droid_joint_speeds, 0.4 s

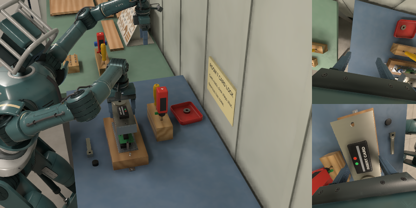R joints 116 13 -99 96 -65 84 -26, 394 15 1001, 0 0 -100, -96 -28 0, 78. L joints 131 60 -107 73 -76 114 -153, 452 450 1122, 0 -1 -100, 25 -97 1, 74. Torso joints 322. Base. Camera 622 -1318 1932, -6 83 -55, 100 5 -2

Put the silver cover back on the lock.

[-0.05, -0.01, -0.04, 0.02, -0.06, -0.06, 0.01, 0.38, 0.00, 0.00, 0.00, 0.00, 0.00, 0.00, 0.00, 0.33, 0.000, 0.000, 0.000, 0.000]
